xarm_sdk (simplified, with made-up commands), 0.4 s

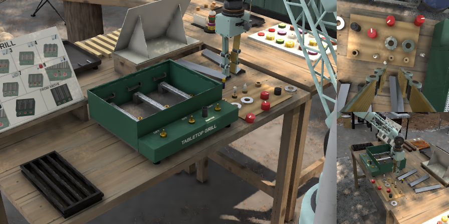R 859 -437 138, -1 1 -100, 0 100 1, 33. Base. Camera -401 969 1043, 66 -55 -51, -65 -76 -2
arm.set_servo_cartesian([859.0, -436.5, 137.6, 179.2, -0.4, -179.9])
arm.set_gripper_position(162)
base.move(0.0, 0.0, 0.0)

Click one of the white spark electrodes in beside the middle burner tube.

arm.set_servo_cartesian([850.4, -467.4, 95.3, 180.0, -0.2, -179.9])
